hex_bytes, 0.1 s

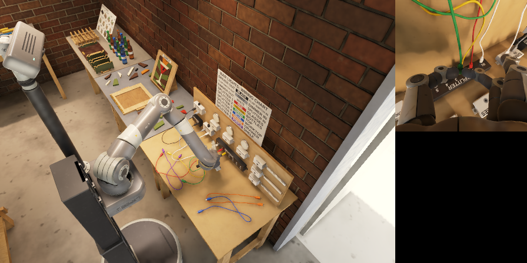R 116 1339 979, 22 76 61, -39 -51 77, 5, tips 0 -17 159, 30 96 176, 0 11 161, -30 105 172. Base. Camera 2280, 0 74 67, 100 0 0

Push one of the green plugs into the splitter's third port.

79C7A18867B385D7BCFFF800800800800800800800800800800800800800800800
